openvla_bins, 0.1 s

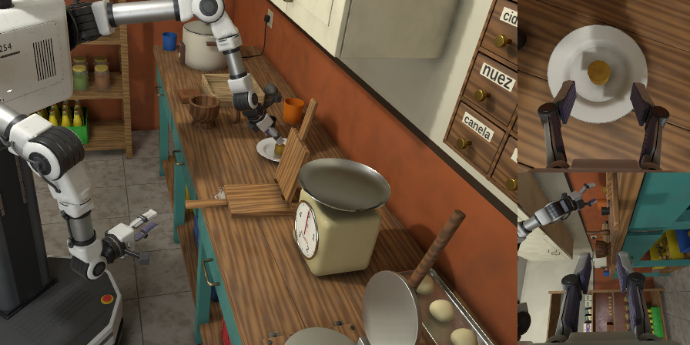R -303 136 1362, 55 -41 73, -10 83 54, 32. L 56 -130 1744, 46 49 74, 55 50 -67, 67. Camera 1754, 10 -84 -54

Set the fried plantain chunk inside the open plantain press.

128 128 128 128 128 128 84 129 130 132 128 128 128 179
